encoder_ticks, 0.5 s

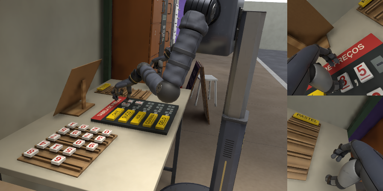R joints 26 74 -63 118 14 -38 84, 460 -298 979, 11 21 -97, 99 -9 10, 43, tips 15 18 125, 24 75 126, 6 76 125, -10 40 66, -22 39 59. L joints 8 20 -45 105 -15 -74 60, 469 108 902, 9 1 -100, -98 -17 -9, 42, tips 14 -18 125, 24 -75 126, 6 -75 125, -10 -41 60, -22 -41 54. Torso joints 880. Base. Camera -164 1169 1344, 41 -86 -32, -89 -44 6
2345,2885,1329,3387,2213,1617,3001,43,15,18,125,24,75,126,6,76,125,-10,40,66,-22,39,59,2144,2276,1541,3245,1874,1210,2730,42,14,-18,125,24,-75,126,6,-75,125,-10,-41,60,-22,-41,54,880,0,0,2048

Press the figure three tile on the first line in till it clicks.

2353,2878,1327,3378,2225,1616,2989,43,15,18,125,24,75,126,6,76,125,-10,40,66,-21,39,60,2149,2272,1529,3187,1860,1257,2759,41,15,-19,124,24,-76,126,6,-75,125,-10,-41,64,-22,-40,58,879,0,0,2048
